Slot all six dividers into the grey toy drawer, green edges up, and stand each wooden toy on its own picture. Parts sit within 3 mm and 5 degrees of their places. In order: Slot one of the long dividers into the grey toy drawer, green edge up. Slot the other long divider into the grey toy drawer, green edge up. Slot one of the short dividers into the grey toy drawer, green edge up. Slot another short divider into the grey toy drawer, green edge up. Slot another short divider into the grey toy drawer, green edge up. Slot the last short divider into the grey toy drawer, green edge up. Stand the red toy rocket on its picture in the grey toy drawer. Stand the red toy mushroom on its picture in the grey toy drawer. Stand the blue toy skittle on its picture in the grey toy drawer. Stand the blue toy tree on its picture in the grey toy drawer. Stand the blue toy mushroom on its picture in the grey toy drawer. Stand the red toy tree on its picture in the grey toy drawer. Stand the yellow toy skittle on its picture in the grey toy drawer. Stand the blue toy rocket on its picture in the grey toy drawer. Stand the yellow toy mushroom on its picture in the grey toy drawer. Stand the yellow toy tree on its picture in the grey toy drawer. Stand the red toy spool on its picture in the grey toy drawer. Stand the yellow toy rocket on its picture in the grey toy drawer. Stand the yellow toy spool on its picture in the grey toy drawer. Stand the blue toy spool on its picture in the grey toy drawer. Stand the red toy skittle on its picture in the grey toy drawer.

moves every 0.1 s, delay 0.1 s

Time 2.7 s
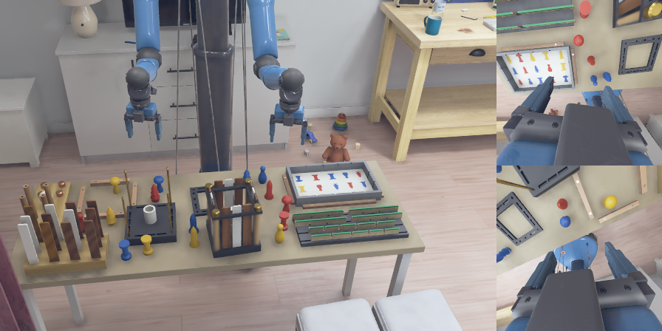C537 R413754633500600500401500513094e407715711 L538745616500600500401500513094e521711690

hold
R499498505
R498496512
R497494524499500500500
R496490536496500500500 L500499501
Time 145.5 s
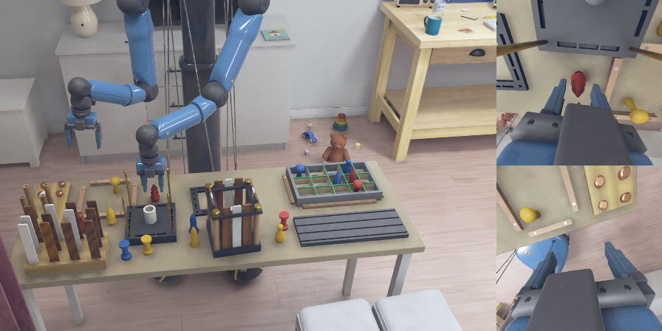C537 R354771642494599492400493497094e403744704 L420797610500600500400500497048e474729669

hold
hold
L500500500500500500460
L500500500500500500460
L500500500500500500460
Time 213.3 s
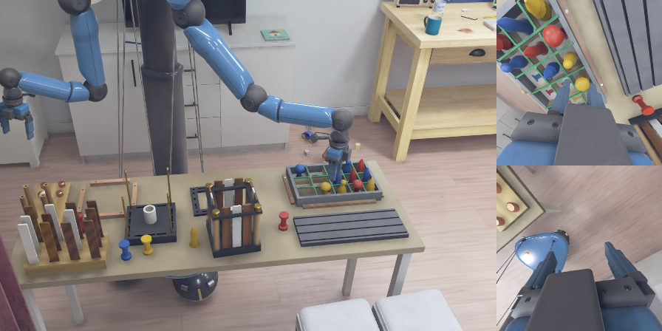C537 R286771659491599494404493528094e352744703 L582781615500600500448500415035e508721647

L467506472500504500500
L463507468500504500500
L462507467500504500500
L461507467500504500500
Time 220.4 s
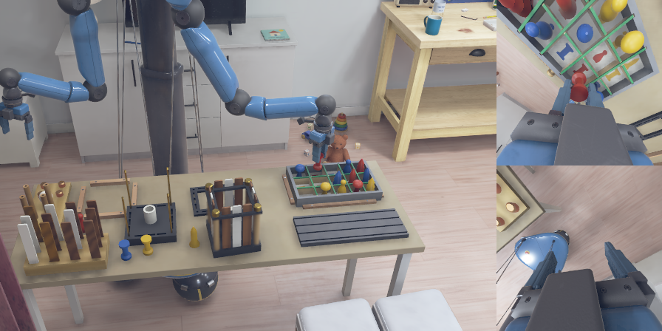C537 R286771659491599494404493528094e352744703 L573785646500600500434500425032e495733663

L499521500
L500520500
L500516500
L500509500
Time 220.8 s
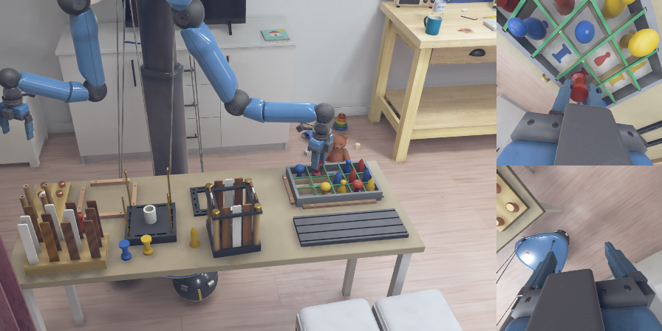C537 R286771659491599494404493528094e352744703 L572794646500600500434500425032e494734663

L500504500
hold
hold
L500500500500500500513
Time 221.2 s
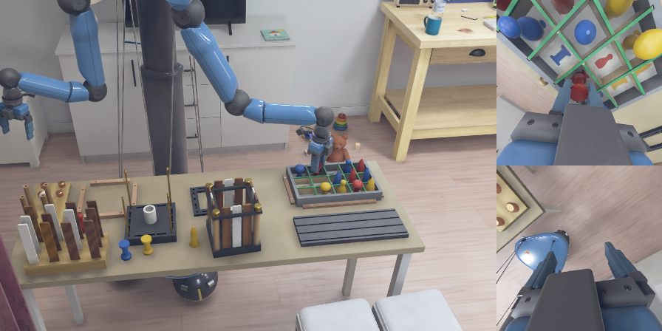C537 R286771659491599494404493528094e352744703 L572796646500600500434500425032e494734663

hold
hold
hold
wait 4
L500497501
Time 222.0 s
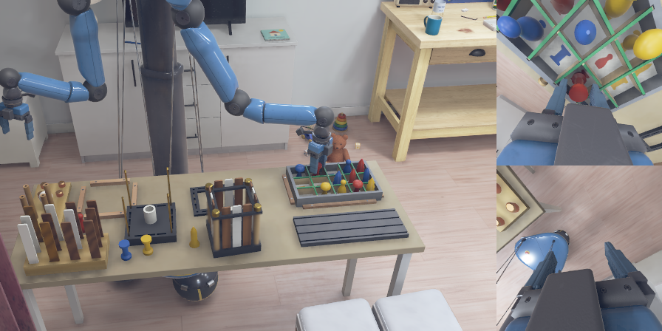C537 R286771659491599494404493528094e352744703 L572796646500600500434500425045e494734663

L500491501
L499483499
L494469496500498499500
L487458492500496499500
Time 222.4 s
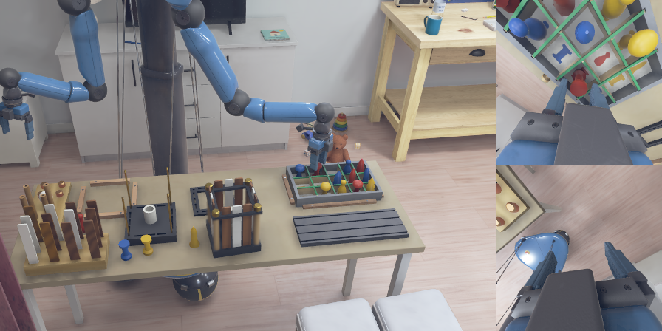C537 R286771659491599494404493528094e352744703 L572790646500600500435500424045e494734663

L476459485499494500500
L467465479499492500500
L460473476499490498500
L458479475498489496500
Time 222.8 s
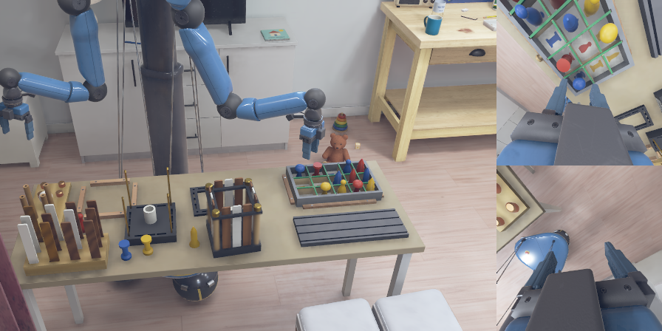C537 R286771659491599494404493528094e352744703 L561773638502600499443501418045e488737661

L456483474496489494500
L455486474495488494500
L454487474494488495500
L454487474494488495500
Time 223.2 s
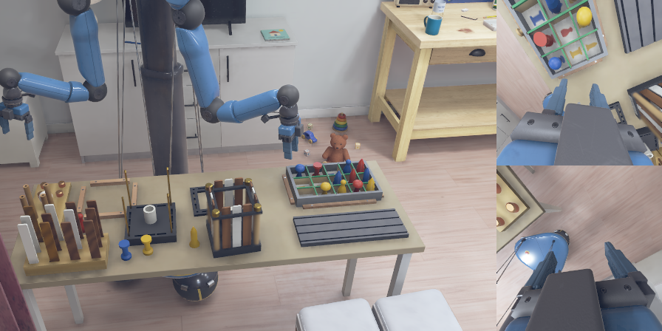C537 R286771659491599494404493528094e352744703 L539765625513599494460500408045e468742663

L454488474494489496500
L454488474493489498500
L454487473492488499500
L454487472492488499500
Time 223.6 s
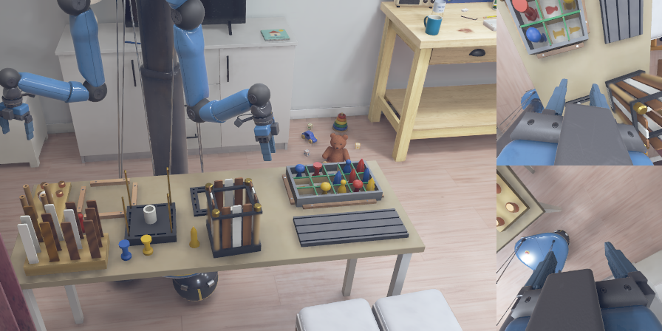C537 R286771659491599494404493528094e352744703 L519760614520597487477492403045e457744667

L455488471492489500500
L456488469492489501500
L456487468491489502500
L457487466490489503500
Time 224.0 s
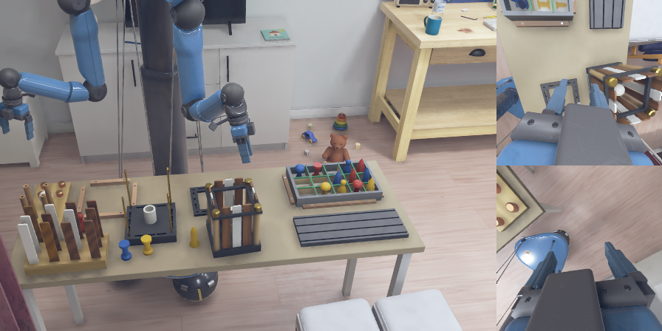C537 R286771659491599494404493528094e352744703 L500754600523595479493480402045e454744669

L459487465490489504500
L460487463491489505500
L461487460491490505500
L463488458491490506500
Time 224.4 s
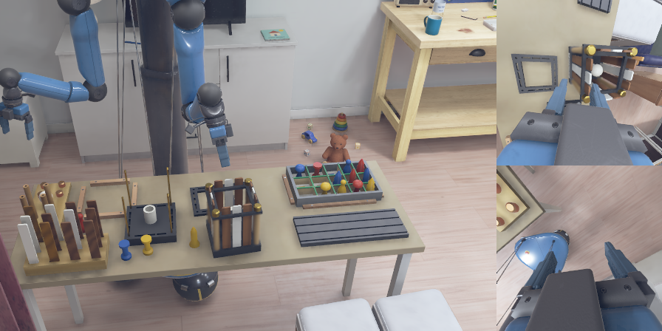C537 R286771659491599494404493528094e352744703 L485749587522593471509469405045e455744665

L465489456493489507500
L467493455496489507500
L470503455500490507500
L474513458504490507500
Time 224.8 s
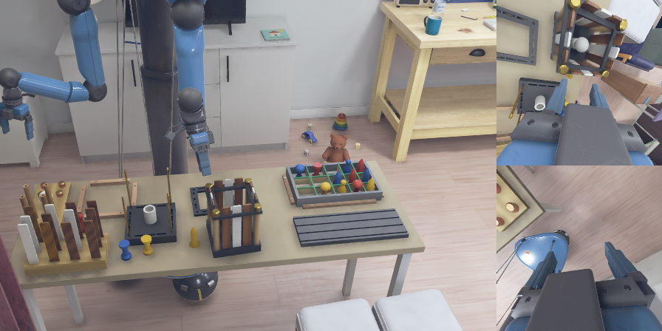C537 R286771659491599494404493528094e352744703 L470745568519593467527463411045e454742651

L483519471507493505500
L491522483509496503500
L494523489510497502500
L495523491509497502500
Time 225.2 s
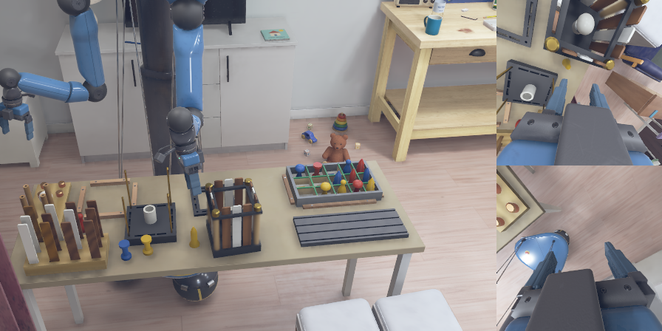C537 R286771659491599494404493528094e352744703 L463754556515597480538476411045e453738638

L496524495510498502500
L497526499512500501500
L498526500512500501500
L499528501511499501500
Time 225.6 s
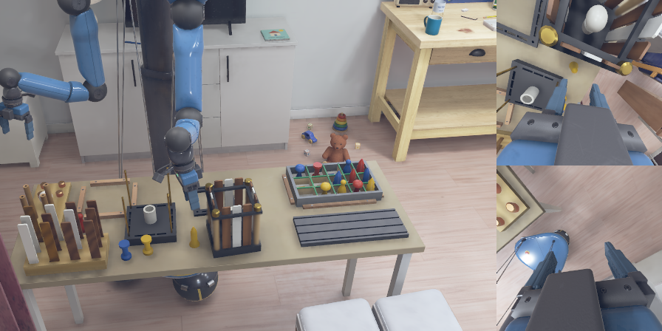C537 R286771659491599494404493528094e352744703 L462765554513599498540492409045e453735632

L500533501507499500500
L500537501502500500500
L500531500
L500521501
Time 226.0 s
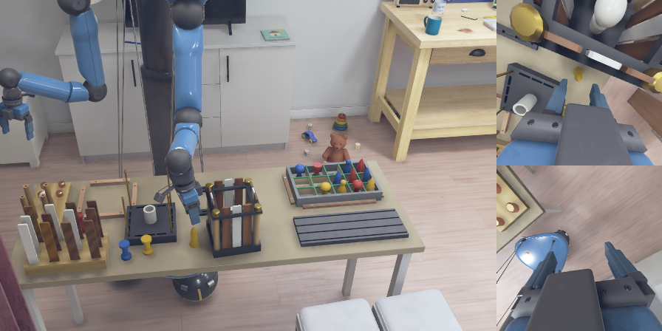C537 R286771659491599494404493528094e352744703 L462781555513599506541500409045e453734630

L500510500
L500504500
hold
hold
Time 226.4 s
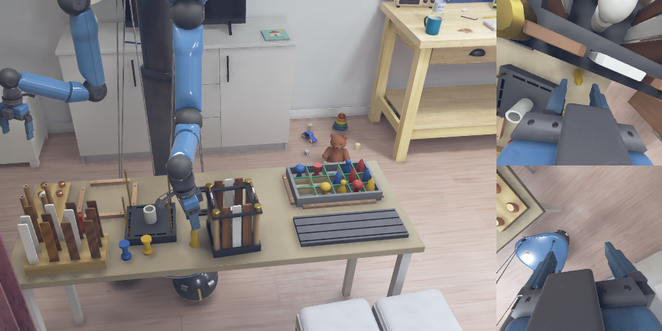C537 R286771659491599494404493528094e352744703 L462784555513599506541500409045e453735631

hold
L500505500
L500512500
L500518500
L501523500
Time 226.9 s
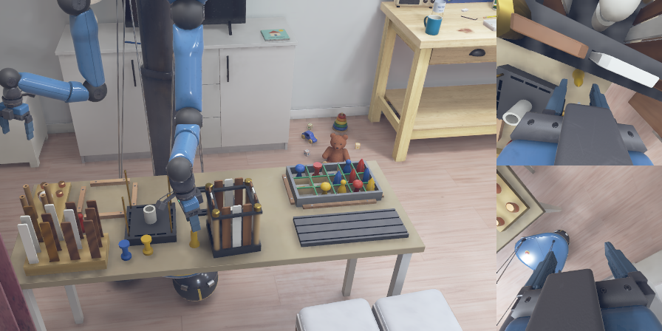C537 R286771659491599494404493528094e352744703 L462787555513599506541500409045e453735631

L501523500
L500519500
L500511500
L500505500
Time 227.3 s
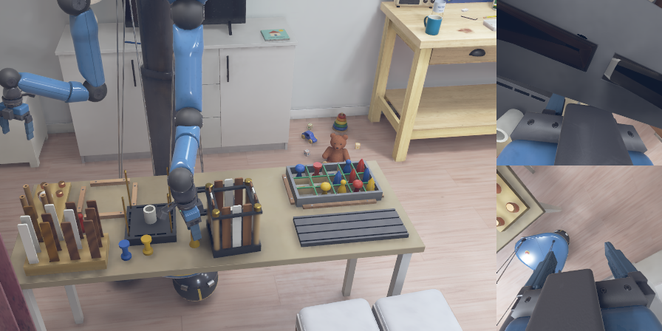C537 R286771659491599494404493528094e352744703 L462797555513599506541500409045e453735631

hold
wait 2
L500500500500500500460
L500500500500500500460
L500500500500500500460
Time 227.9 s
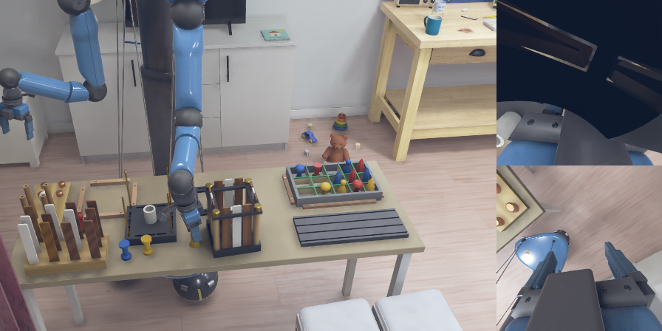C537 R286771659491599494404493528094e352744703 L462798555513599506541500409045e453735631

hold
L500499500500500500466
hold
hold
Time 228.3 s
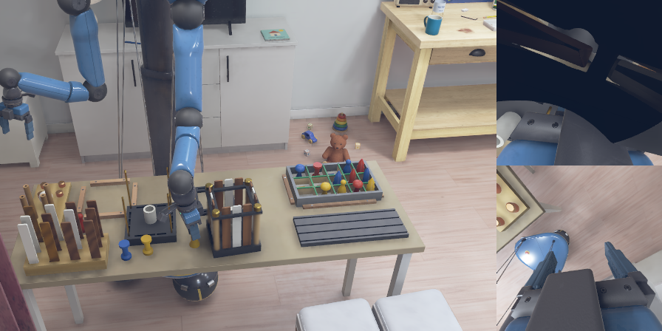C537 R286771659491599494404493528094e352744703 L462798554513599506541500409020e453735631

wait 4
L500499500
L500494500
L500487500
L500475501
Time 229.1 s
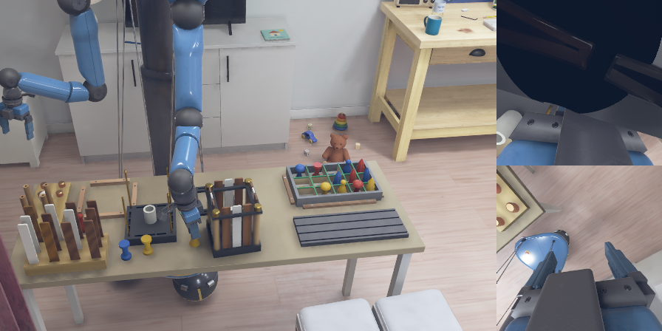C537 R286771659491599494404493528094e352744703 L462796554513599506541500409020e453735631

L500460501
L500450500
L500446500500500500500
L500452499497500500500
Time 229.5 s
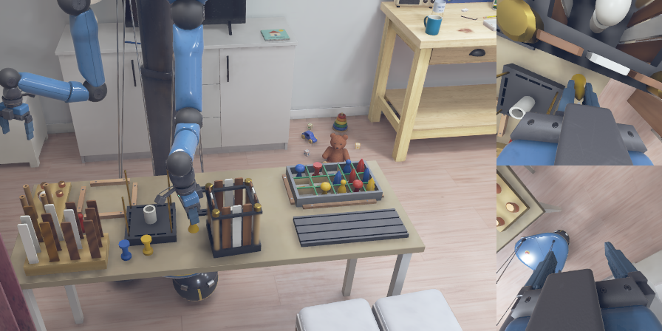C537 R286771659491599494404493528094e352744703 L462775554513599505541499409020e453734630

L500463498492500499500
L500471498489500499500
L500473498489500499500
L501472497489500499500
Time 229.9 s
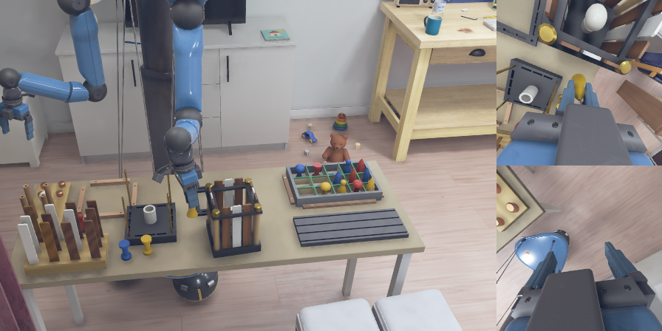C537 R286771659491599494404493528094e352744703 L462762554514599492541487409020e453735631

L502473498489500499500
L502473498490500500500
L502473498490500500500
L509473502490500498500
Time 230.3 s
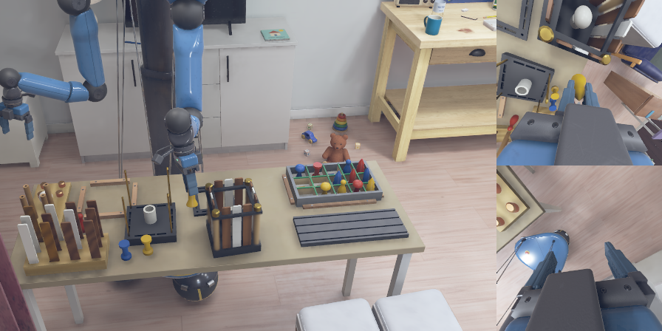C537 R286771659491599494404493528094e352744703 L463748553515596475540471413020e453736634

L520473509490499497500
L532479516492499496500
L542489523497499495500
L548497527500499494500
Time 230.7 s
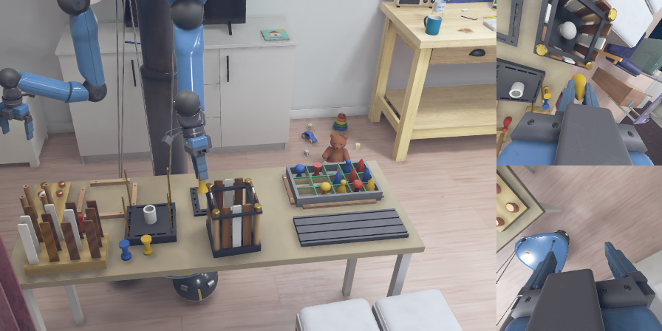C537 R286771659491599494404493528094e352744703 L475740559520591465539459417020e456739640

L549501528502499494500
L548502528503498494500
L548502529504498495500
L548501529504499495500
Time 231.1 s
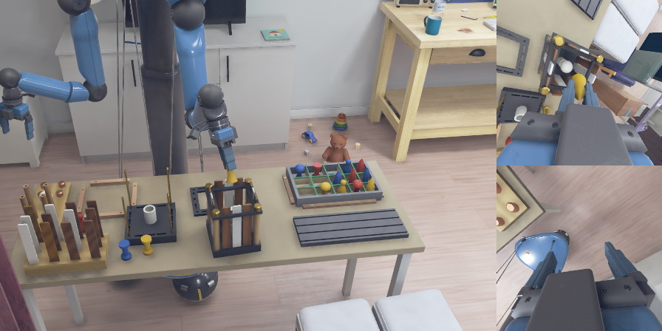C537 R286771659491599494404493528094e352744703 L494740570528590467538459417020e460740645

L548501529505499495500
L548501529505498495500
L548501529506498496500
L547502529506499497500
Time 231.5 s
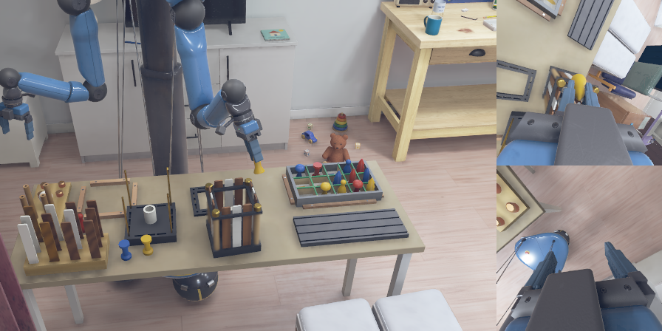C537 R286771659491599494404493528094e352744703 L518741585535591476537463414020e466741650

L547503528506499498500
L546507528508499500500
L545513529509499502500
L542521528510499505500
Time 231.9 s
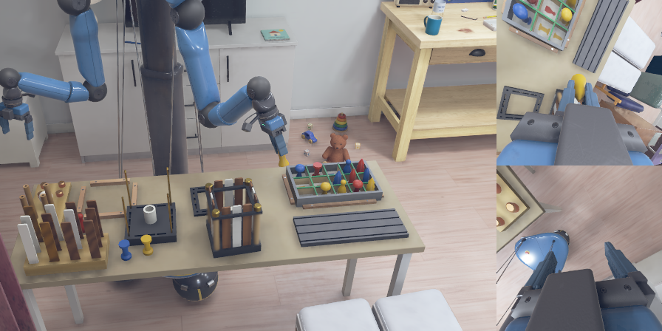C537 R286771659491599494404493528094e352744703 L535743596535592485537471412020e471740650

L538527526511499508500
L535532524511500511500
L533535523511500513500
L528538520508500511500
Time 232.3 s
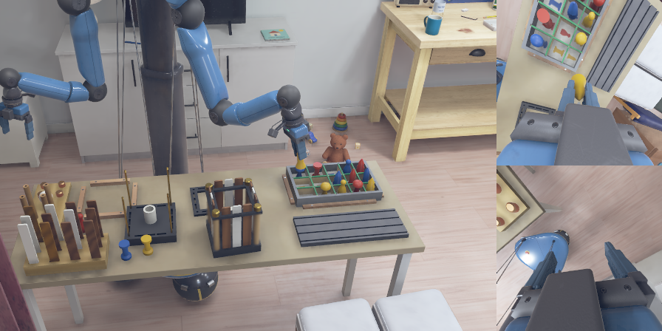C537 R286771659491599494404493528094e352744703 L554758609518598502541494409020e484736649

L521541514504500506500
L513543509502500502500
L505541504
L500534500
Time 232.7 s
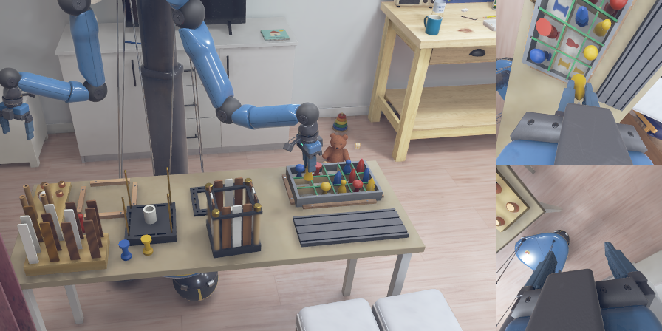C537 R286771659491599494404493528094e352744703 L560774614512599507541501409020e487735650

L499525499
L500516499
L500508499
hold
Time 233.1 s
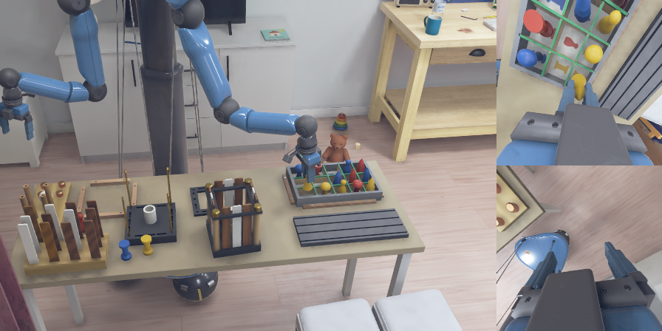C537 R286771659491599494404493528094e352744703 L560784614513599506541501409020e485736652

hold
hold
L499505500
L499511499
L499518499
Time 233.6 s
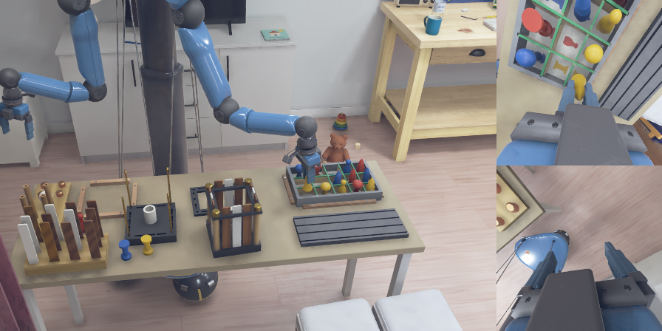C537 R286771659491599494404493528094e352744703 L560786614513599506541501409020e485736652

L499521500
L499520500
L500516500
L500509500
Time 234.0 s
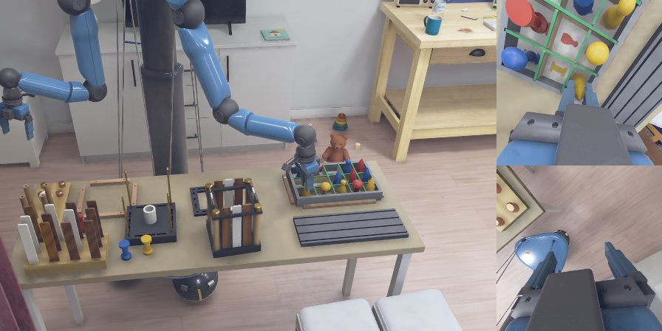C537 R286771659491599494404493528094e352744703 L560794614513599506541501409020e484736652

L500503500
L500501500
hold
hold
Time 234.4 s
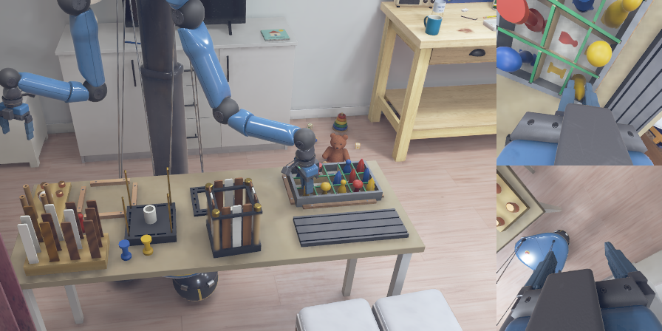C537 R286771659491599494404493528094e352744703 L560796614513599506541501409020e484736652

L500500500500500500529
hold
hold
hold
hold
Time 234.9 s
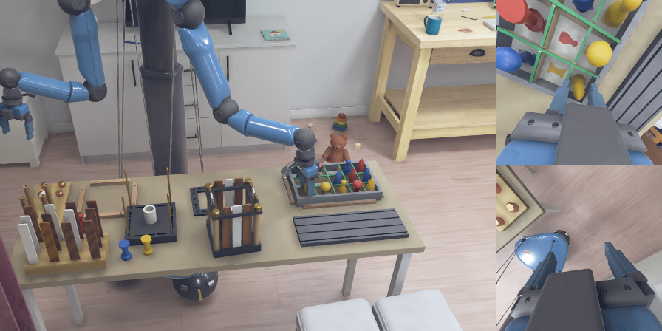C537 R286771659491599494404493528094e352744703 L560796614513599506541501409046e484736652

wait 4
L500499500
L500494500
L500488500
L499476499
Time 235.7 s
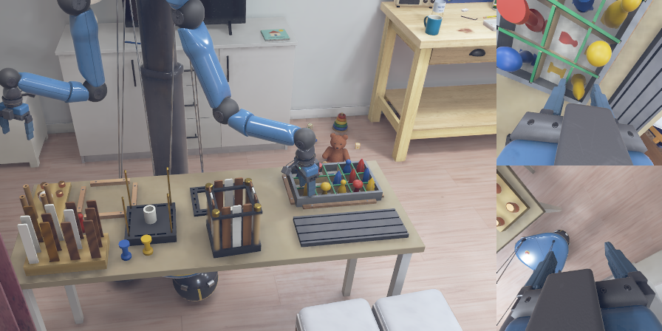C537 R286771659491599494404493528094e352744703 L560795614513599506541501409049e484736652

L496462498
L491454494
L484452490499501501500
L478455484
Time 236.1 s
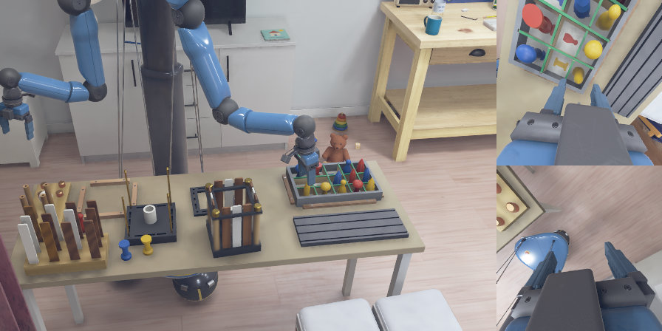C537 R286771659491599494404493528094e352744703 L557778612513599506541500409049e484736651

L473461478498501500500
L469467473496501498500
L467472469494502495500
L466477467492502494500
